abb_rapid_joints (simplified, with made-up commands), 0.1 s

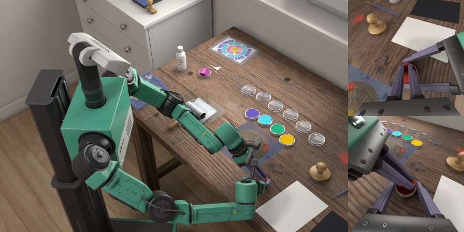R joints 48 13 -46 42 -89 56 -76, 586 34 19, 22 73 -64, 96 -29 0, 57. L joints 39 20 -57 91 20 -67 -141, 595 37 29, 58 -18 -80, -29 -96 1, 12. Torso joints 712. Camera 518 -1091 1438, -14 71 -69, 99 12 -8
T_ROB_R: MoveAbsJ [48.4,13.2,-45.7,41.6,-89.4,56.2,-76.5], v10, fine, tool0;
T_ROB_R: g_MoveTo 57.2;
T_ROB_L: MoveAbsJ [38.9,19.8,-57.1,90.6,20.0,-67.1,-140.8], v10, fine, tool0;
T_ROB_L: g_MoveTo 11.5;
Set_torso [712.1];

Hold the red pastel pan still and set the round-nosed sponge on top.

T_ROB_R: MoveAbsJ [48.5,13.1,-45.8,41.4,-89.5,56.2,-76.5], v20, fine, tool0;
T_ROB_R: g_MoveTo 54.0;
T_ROB_L: MoveAbsJ [38.8,19.9,-57.1,90.6,20.0,-67.1,-140.7], v20, fine, tool0;
T_ROB_L: g_MoveTo 10.7;
